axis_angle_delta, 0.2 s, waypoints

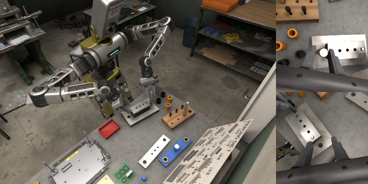R 389 -212 145, 35 35 -87, 71 -70 0, 45. L 429 -37 121, 41 -28 -87, -57 -82 0, 29. Base. Camera 836 -658 935, -44 53 -73, 79 61 -3

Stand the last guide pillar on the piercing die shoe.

right position: 2.2 1.9 0.2; rotation: -0.71 0.36 0.60 0.1; gripper: 3.6
left position: 0.0 0.0 0.7; rotation: -0.82 -0.44 -0.37 0.1
base: 0.0 0.0 0.0
